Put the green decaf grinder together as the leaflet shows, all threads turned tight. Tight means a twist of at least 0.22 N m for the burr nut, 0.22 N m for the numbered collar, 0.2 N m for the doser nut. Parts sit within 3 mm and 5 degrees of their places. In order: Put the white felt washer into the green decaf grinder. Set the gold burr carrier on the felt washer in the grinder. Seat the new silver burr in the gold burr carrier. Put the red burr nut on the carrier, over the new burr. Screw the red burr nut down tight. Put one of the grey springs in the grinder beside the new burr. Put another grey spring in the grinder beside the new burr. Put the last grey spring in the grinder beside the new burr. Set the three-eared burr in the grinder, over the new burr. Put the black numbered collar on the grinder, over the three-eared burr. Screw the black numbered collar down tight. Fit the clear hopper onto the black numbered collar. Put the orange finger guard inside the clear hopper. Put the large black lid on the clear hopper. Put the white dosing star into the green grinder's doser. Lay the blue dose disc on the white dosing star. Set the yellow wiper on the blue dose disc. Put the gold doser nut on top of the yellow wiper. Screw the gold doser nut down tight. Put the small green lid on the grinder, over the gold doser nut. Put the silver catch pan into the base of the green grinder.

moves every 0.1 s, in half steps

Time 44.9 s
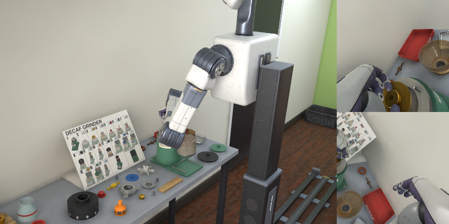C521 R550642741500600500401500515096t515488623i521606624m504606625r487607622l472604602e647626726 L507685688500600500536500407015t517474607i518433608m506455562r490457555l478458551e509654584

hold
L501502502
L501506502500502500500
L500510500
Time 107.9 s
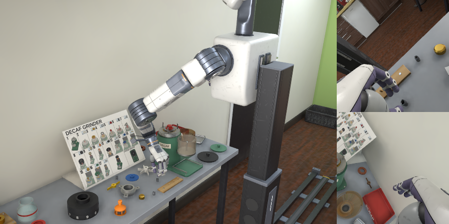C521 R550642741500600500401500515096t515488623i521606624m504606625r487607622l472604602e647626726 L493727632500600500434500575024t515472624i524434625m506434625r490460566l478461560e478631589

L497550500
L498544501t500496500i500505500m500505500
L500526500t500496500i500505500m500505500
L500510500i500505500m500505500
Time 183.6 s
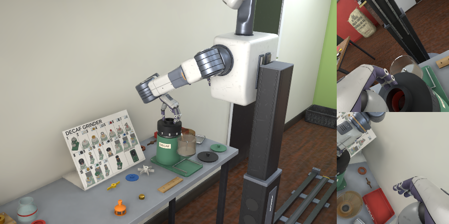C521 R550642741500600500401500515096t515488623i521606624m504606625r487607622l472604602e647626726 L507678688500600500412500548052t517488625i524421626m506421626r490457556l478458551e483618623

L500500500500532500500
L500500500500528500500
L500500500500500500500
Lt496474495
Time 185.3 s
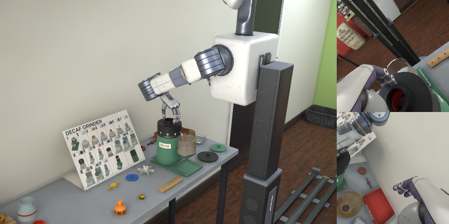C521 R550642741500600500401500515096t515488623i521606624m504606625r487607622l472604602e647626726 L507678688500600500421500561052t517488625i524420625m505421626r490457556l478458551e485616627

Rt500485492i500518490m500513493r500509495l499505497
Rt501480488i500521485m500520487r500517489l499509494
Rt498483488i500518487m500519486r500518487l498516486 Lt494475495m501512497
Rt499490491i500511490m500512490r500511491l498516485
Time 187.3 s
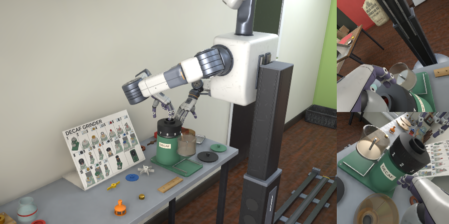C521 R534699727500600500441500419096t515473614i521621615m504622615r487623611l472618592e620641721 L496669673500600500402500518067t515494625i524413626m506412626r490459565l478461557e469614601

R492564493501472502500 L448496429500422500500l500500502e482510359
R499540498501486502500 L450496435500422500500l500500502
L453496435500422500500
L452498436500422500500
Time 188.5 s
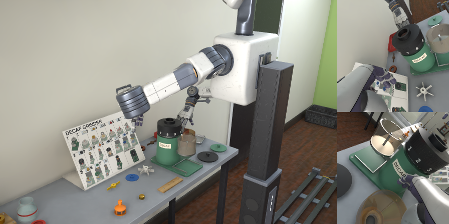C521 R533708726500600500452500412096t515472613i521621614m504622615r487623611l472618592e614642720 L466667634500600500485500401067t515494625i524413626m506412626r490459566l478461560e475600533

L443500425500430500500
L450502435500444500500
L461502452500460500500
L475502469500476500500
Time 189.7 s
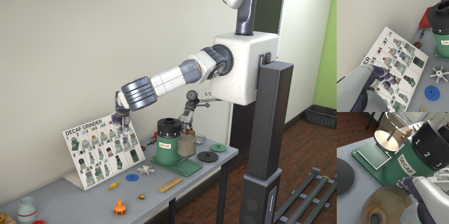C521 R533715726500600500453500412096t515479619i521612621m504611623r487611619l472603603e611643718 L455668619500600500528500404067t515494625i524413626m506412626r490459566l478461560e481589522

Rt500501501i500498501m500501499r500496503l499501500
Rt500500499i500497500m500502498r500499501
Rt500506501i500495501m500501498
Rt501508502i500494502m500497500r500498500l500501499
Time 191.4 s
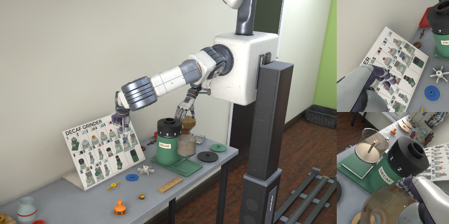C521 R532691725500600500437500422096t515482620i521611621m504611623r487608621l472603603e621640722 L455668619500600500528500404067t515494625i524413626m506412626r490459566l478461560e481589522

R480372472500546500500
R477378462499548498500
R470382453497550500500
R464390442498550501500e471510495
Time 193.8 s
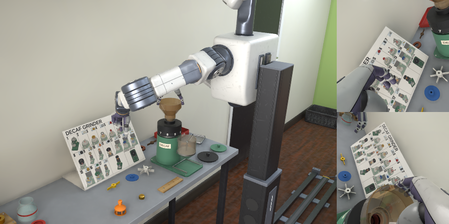C521 R507654685501600500400501498096t515482619i522611621m504610623r488607621l472603603e597649708 L455668619500600500528500404067t515494625i524413626m506412626r490459566l478461560e481589522

R500510500
R501512502
R500510500
R502508499
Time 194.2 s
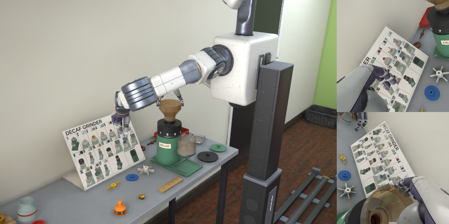C521 R507656685500600500400500498096t515482619i522611621m504610623r488607621l472603603e599649708 L455668619500600500528500404067t515494625i524413626m506412626r490459566l478461560e481589522

R502506499
R500506500
hold
R501504502
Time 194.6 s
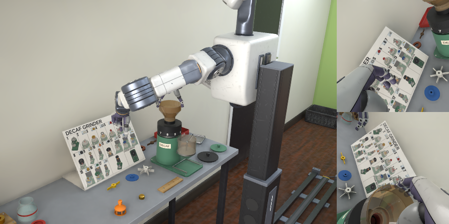C521 R507657685500600500400500498096t515482619i521611621m504610623r488607621l472603603e599649707 L455668619500600500528500404067t515494625i524413626m506412626r490459566l478461560e481589522

hold
hold
hold
Rt497504501i499494502m500498500r500498501 L501514482499512498500t500489500i500511500m500512500
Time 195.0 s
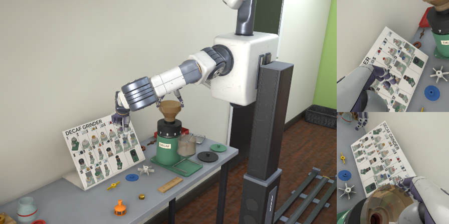C521 R507657685500600500400500498096t515482619i521611621m504611623r488607621l472603603e599649707 L455668619500600500528500404066t515494625i524413626m506412626r490459566l478461560e481589522

Rt500501500i500500501m500500501r500500501 L502530460499524498500
Rt500498499i500502499m500502499r500502499l500502498 L501542443500536500500t500490499i500511499m500513499
Rt502496497i500503497m500504497r500504497l500504497 L501544440500544500500t500491499
Rt501491495i500508493m500508493r501511492l500512492 L500544439500550500500t500497500i500505500m500505500
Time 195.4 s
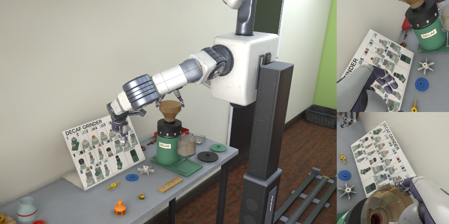C521 R507657685500600500400500498096t515479618i521615620m504613622r487610620l472604602e600649707 L455674610500600500507500400041t515482624i524425625m506426625r490459566l478461560e482587520

R500502500t500490493i500508492m500510493r501509494l500511492 L501548438500556500500t500498500i500504500m500503500
Rt499494496i500507494r500509494l499510492 L501550438501564502500t500498500
R500490500t500499499i500502498r499505496l499506495 L503556433503570500500t500495499i499502500m500503499l500500499
R500468500i500500501 L502560429502578499500t500498500i500501500m500501500l501500500
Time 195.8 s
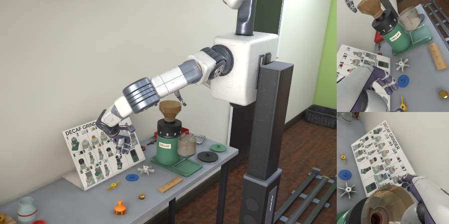C521 R507657685500600500400501498096t515471613i521623613m504622615r487622612l471618591e599649707 L456686596500600500461500408032t515477624i524429625m506430625r490459566l478461559e482590520

R505450506r500502499 L502564426500582500500t500495499i499503500m500503499r500500499l501500499
R516446520500502500500 L501566428498584501500t500501500i500500501m500499500r500501500l501500500
R538460547 L501570425498584501500i500499500e486550537
R564482577500502500500 L501572428498584501500t500502501r500500501e485550542
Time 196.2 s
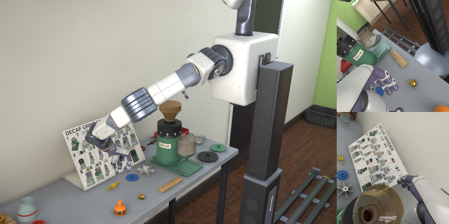C521 R511648691500600501400500499096t515472613i521622614m504623615r488623611l471619591e598647711 L456699581500600500418500442032t515477624i523430625m506430625r490460566l479461559e480600526

R584502602500504500500 L502580429498582501500e488554546
R592518608 L504584435500576500500e492558547
R592528608500504500500 L503580446498564501500
R589534608500504500500e633466516 L500566464498544501500
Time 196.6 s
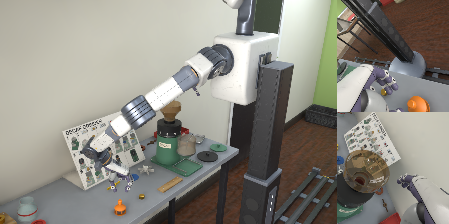C521 R529651712500600500400500501096t515472613i521622614m504623615r488623612l471619591e621643718 L457714569500600500401500486033t515477624i524429625m506430625r490460566l479461559e479611534

R589536608500504500500e627460508 L497546484498526501500
R589540608499504498500e618456500 L498522494
R591542607500504500500e607452496 L499506498
R589544605500504500500e595454491
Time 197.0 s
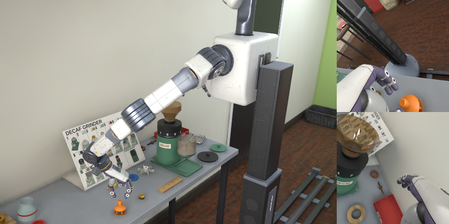C521 R544658730500600500400500503096t515472613i521622614m504623615r488623612l471619591e645634719 L456718568500600500400500493033t515477624i524429625m506430625r490460566l479461559e478615538

R586544601502504499500e575460488
R578542594502504499500
R564536580
R546526558
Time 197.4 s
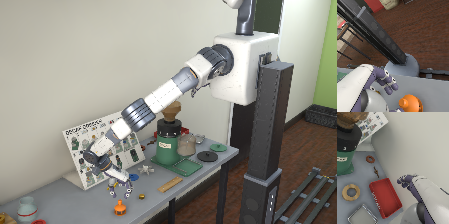C521 R561666750500600500400500506096t515472613i521622614m504623615r488623612l471619591e658627717 L456718568500600500400500493033t515477624i524429625m506430625r490460566l479461559e479615538

R529516536
hold
R502502503500502500500
R499500498
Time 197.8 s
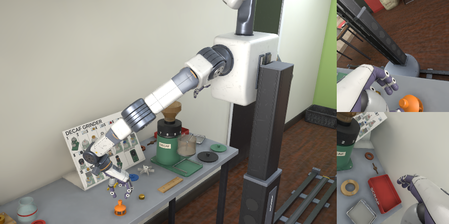C521 R563668753500600500400500506096t515472613i521622614m504623615r488623612l471619591e659626716 L456718568500600500400500493033t515477624i524429625m506430625r490460566l479461559e479615538

hold
L500502500
L500514500501502502500
L499528498t500495500i500504500m500504500
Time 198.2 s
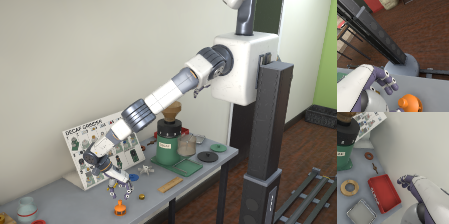C521 R563668753500600500400500507096t515472613i521622614m504623615r488623612l471619591e659626716 L456720568500600500400500494033t515477624i524429625m506430625r490460566l479461559e479615538

L499536498t500494500
L497534500i500504500m500504500
L497522500t500495500i500504500m500504500
Lt500496500i500504500m500504500
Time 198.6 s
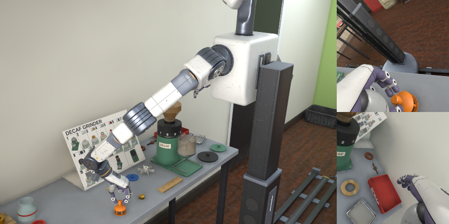C521 R563668753500600500400500507096t515472613i521622614m504623615r488623612l471619591e659626716 L456726567500600500400500494020t515470624i524435625m506435625r490460566l479461559e479620542

Lt500496500i500504500m500504500
Lt500496500i500504500m500504500
Lt500496500i500504500m500504500
Lt500495500i500504500m500505500
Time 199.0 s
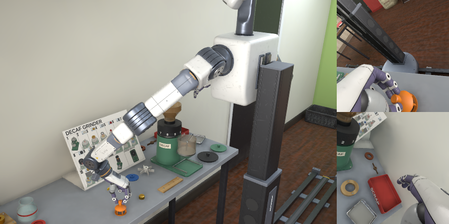C521 R563668753500600500400500507096t515472613i521622614m504623615r488623612l471619591e659626716 L456726567500600500400500494013t515467625i524439625m506439625r490460566l479461559e479620543

Lt499500500i500505500m500499500
Lt500496499i500501500m500501500
Lt500490497i499502499m500504498r500500498l500500499
Lt501487496i499503498m500506498r500500497l500500497
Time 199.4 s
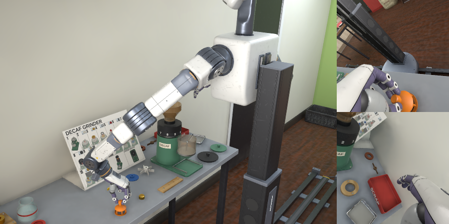C521 R563668753500600500400500507096t515472613i521622614m504623615r488623612l471619591e659626716 L456725567500600500400500494012t515466625i524440626m506439626r490460566l479461559e479620542

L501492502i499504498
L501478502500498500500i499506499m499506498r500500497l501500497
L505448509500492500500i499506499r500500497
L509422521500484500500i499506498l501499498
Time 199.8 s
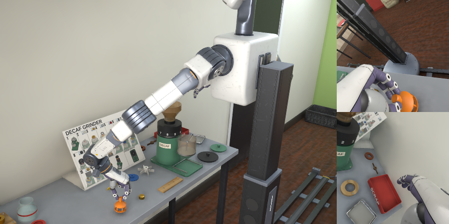C521 R563668753500600500400500507096t515472613i521622614m504623615r488623612l471619591e659626716 L456719569499600500400499491010t515465624i524440626m506440626r490460562l479461555e479617539

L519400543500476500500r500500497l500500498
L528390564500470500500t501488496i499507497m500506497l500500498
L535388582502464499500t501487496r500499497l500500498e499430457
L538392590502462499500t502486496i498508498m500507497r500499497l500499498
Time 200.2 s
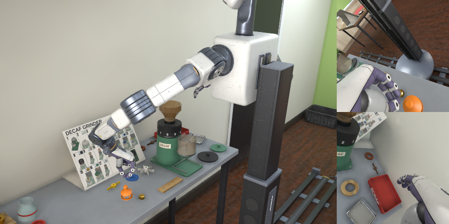C521 R563668753500600500400500507096t515472613i521622614m504623615r488623612l471619591e659626716 L462698581499600500405499470000t516456622i523445623m506445623r490460559l479460553e479603529

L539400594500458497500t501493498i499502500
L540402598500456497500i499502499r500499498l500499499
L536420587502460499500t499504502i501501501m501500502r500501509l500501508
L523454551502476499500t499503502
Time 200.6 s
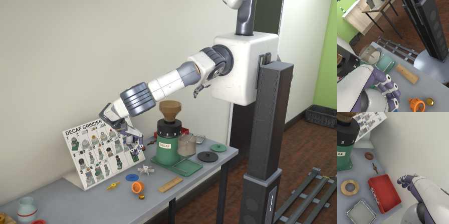C521 R563668753500600500400500507096t515472613i521622614m504623615r488623612l471619591e659626716 L469681599499600500416499446000t515456623i523445625m506446624r491460562l479461556e479595525

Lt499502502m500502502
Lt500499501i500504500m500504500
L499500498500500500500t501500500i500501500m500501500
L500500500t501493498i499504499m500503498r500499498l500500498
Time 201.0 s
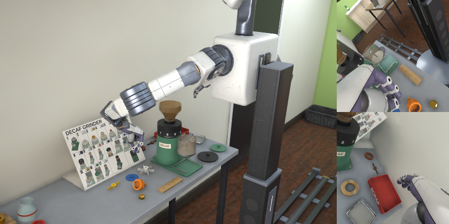C521 R563668753500600500400500507096t515472613i521622614m504623615r488623612l471619591e659626716 L469680600500600500417500445000t515458624i524447625m506447625r490460566l479461560e479595525

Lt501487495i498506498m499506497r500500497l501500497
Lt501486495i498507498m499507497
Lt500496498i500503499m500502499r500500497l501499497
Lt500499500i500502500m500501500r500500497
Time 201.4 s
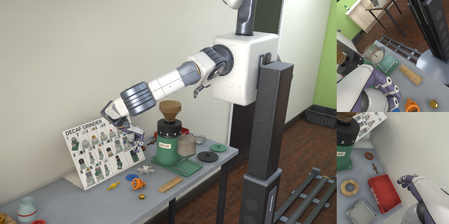C521 R563668753500600500400500507096t515472613i521622614m504623615r488623612l471619591e659626716 L470680600499600500417499445000t515456623i523448625m506449625r491460563l479461557e479595525

Li500502499r500500497l500500498
Lt500497499r499499498l500500498
Ll500500499
hold
Lt500502501i500495502m500503497r500499500
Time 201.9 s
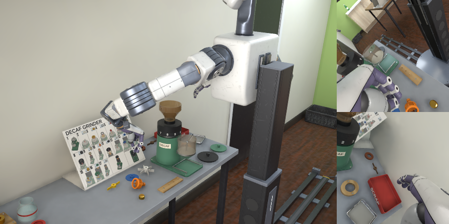C521 R563668753500600500400500507096t515472613i521622614m504623615r488623612l471619591e659626716 L470680600499600500417500445000t515457624i524448625m506448625r490459560l479460554e479595525

Lt499517504i501480504m499511486r500500501
Lt498535503i498462502m499513467r500500502l500500502
Lt498542500i493460499m500506459r500499503l500501504
Lt502533497i493470496m501498468r500500504
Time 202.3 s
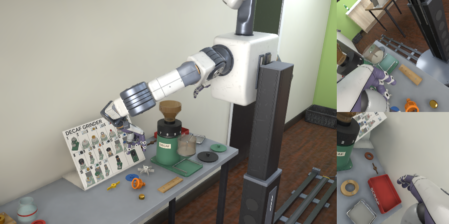C521 R563668753500600500400500507096t515472613i521622614m504623615r488623612l471619591e659626716 L470680600499600500417500445045t513494627i520407628m505461586r490459562l478461557e479595525

Lt502525495i495482495r500500503l501501503
Li496491497l500500502
Lm500499497r500500502
Lr500501501
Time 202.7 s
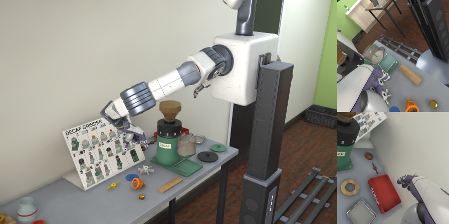C521 R563668753500600500400500507096t515472613i521622614m504623615r488623612l471619591e659626716 L470680600499600500417500445070t515511623i515396624m506457576r490459565l478461559e479595525

L501504502500496500500t500484501i500512501
L502512506500490500500t500482502i500512502
L504524512500480500500t500484501i500513501
L507532518500470500500t500487500i500511500
